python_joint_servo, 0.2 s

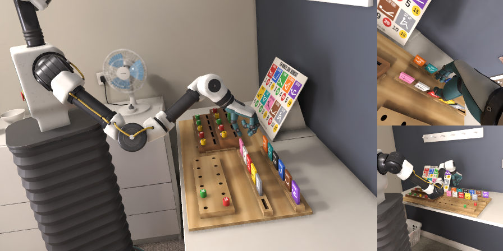R joints 30 32 87 16 -83 21, 551 -474 1057, 1 -1 -100, 91 -42 1, 19, tips 15 30 124, 24 64 125, 7 64 125, -10 40 66, -21 39 60. Torso joints 457. Base. Camera -86 -1363 1574, 39 83 -39, 87 -47 -12
arm.servo_j([0.525, 0.553, 1.527, 0.286, -1.448, 0.359])
arm.gripper.move(0.019)
arm.move_thumb(0.015, 0.030, 0.124)
arm.move_index(0.024, 0.064, 0.125)
arm.move_middle(0.007, 0.064, 0.125)
arm.move_ring(-0.010, 0.040, 0.066)
arm.move_little(-0.021, 0.039, 0.060)
torso.move(0.457)
base.move(0.000, 0.000, 0.000)

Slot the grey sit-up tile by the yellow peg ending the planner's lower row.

arm.servo_j([0.456, 0.724, 1.507, 0.462, -1.366, 0.358])
arm.move_thumb(0.015, 0.029, 0.124)
arm.move_little(-0.022, 0.040, 0.059)
